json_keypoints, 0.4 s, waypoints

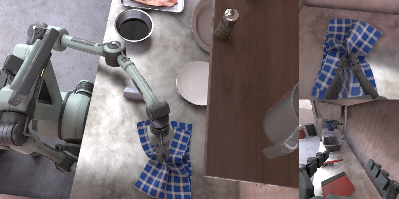R 605 -171 653, 36 88 -31, 91 -40 -10, 116. L 650 -223 937, 19 -44 -88, -92 -40 0, 6. Camera 578 -404 2013, -1 35 -94, 99 13 4
{"right": {"points": [562.3, -277.2, 689.8, 543.0, -143.9, 659.8, 666.9, -198.4, 646.3]}, "left": {"points": [626.8, -170.3, 1041.6, 638.0, -228.8, 936.6, 662.2, -218.2, 936.6]}}

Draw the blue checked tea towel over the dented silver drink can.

{"right": {"points": [562.1, -277.1, 690.4, 542.8, -143.9, 660.3, 666.7, -198.4, 647.0]}, "left": {"points": [604.0, -153.0, 1121.9, 614.9, -211.6, 1017.0, 637.3, -202.1, 1016.8]}}
